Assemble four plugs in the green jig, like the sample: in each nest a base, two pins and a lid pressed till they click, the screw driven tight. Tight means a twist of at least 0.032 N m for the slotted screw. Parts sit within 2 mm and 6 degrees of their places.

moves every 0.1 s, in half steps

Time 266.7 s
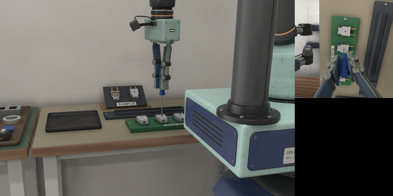C514 R510549489501600502443499582017e534419429

R499502502500550500500
R499502502500600500500
R499502504500618500500e465508491
R501502504500622500500
R501502504500620500500
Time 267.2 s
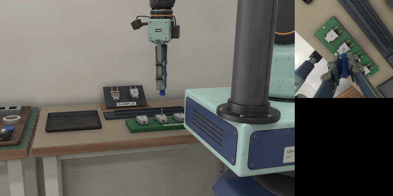C514 R509549489501600500531500595017e528421428

R501502504500620500500
R503502503501620498500e465514484
R503502503502620499500
R504502501502622499500
R506502502502620501500e461516482
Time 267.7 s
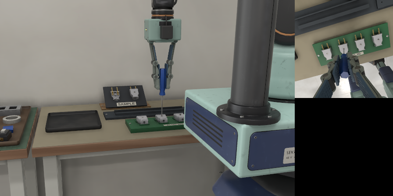C514 R510549490500600499599500512017e520424424

R506502502502620501500
R504502499501618498500
R504502499501620498500
R502500499501612498500e456524478
R502496499501568498500
